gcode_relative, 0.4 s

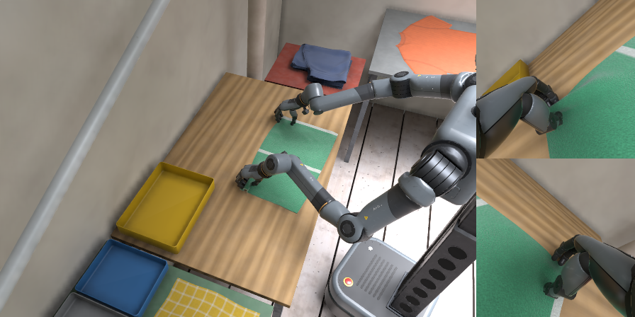R 741 -104 18, 1 0 -100, 97 26 1, 48, tips 16 14 123, 26 78 125, 6 78 124, -15 77 121. L 635 291 17, 1 0 -100, -97 -26 -1, 14, tips 18 -38 119, 25 -65 123, 6 -72 123, -15 -74 121. Base. Camera 77 1040 1234, 42 -51 -75, -77 -64 0

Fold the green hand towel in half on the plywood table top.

T1 G91 G1 X-4.8 Y-1.6 Z0.0 A0.0 B0.0 C0.0 S34.6
T1 M100 (thumb) -0.6 3.5 -0.1
T1 M100 (index) -0.5 -5.1 0.1
T1 M100 (middle) 0.0 -5.9 0.0
T1 M100 (ring) 1.6 -7.5 0.0
T2 G91 G1 X-5.2 Y-1.0 Z-1.0 A0.0 B0.0 C0.0 S0.0
T2 M100 (thumb) 0.9 -5.4 -2.3
T2 M100 (index) -1.1 7.6 -1.6
T2 M100 (middle) 0.0 8.0 -0.8
T2 M100 (ring) 0.0 8.5 0.1
